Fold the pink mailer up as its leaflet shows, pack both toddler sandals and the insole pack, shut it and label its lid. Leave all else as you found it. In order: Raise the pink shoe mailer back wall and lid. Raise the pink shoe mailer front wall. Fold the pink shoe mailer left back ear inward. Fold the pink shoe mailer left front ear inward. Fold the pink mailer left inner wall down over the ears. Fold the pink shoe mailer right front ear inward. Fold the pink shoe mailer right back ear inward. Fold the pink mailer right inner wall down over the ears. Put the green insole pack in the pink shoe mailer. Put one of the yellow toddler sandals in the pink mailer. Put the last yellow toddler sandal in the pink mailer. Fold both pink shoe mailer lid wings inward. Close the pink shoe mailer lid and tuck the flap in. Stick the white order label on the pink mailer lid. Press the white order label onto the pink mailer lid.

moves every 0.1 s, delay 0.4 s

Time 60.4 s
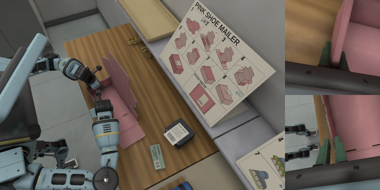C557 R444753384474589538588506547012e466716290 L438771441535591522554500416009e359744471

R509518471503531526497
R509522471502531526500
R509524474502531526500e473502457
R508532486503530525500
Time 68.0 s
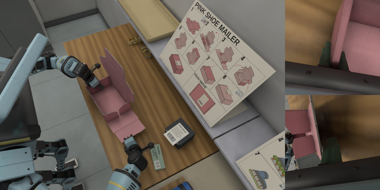C557 R484765357478558578543578454000e452726251 L438771441539591513554489416009e353744473

R487475521494500498509
R486478523493500498500
R485482525493500497509
R483485527493501497500
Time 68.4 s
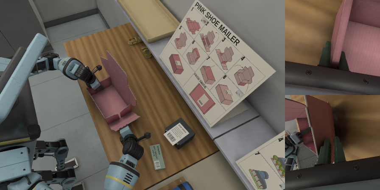C557 R480752364479561576544576451008e455720253 L439771441535592521554499416009e359744471

R484490525493501497500
R490494516496500498500
hold
R500500500
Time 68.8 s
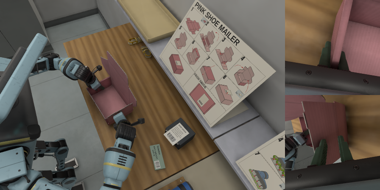C557 R472742376483571568547567442025e462713265 L438771441534592521554499416009e359744471

hold
hold
R500509507507499506517e498511498
R501518513515499512534e495526498
